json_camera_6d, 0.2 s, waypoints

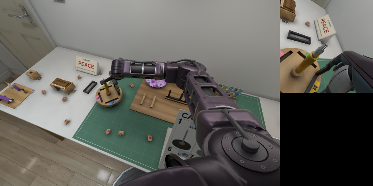R -132 -49 686, 2 62 79, -45 -70 56, 51, tips 13 -5 105, 13 81 106, 5 38 52, -9 36 47, -18 35 43. Base. Head -26 54. Camera 1428, 0 -59 -81
{"arm": {"position": [-0.132, -0.049, 0.686], "rotation": [-0.891, 0.368, -0.265, -0.453, -0.695, 0.558], "gripper": 0.051, "thumb": [0.013, -0.005, 0.105], "index": [0.013, 0.081, 0.106], "middle": [0.005, 0.038, 0.052], "ring": [-0.009, 0.036, 0.047], "little": [-0.018, 0.035, 0.043]}, "base": [0.000, 0.000, 0.000], "head": [-0.451, 0.940]}

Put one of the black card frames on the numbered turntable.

{"arm": {"position": [-0.132, -0.049, 0.687], "rotation": [-0.891, 0.368, -0.264, -0.453, -0.696, 0.557], "gripper": 0.036, "thumb": [0.014, 0.004, 0.106], "index": [0.012, 0.073, 0.107], "middle": [0.005, 0.038, 0.052], "ring": [-0.009, 0.036, 0.047], "little": [-0.018, 0.034, 0.043]}, "base": [0.000, 0.000, 0.000], "head": [-0.449, 0.939]}
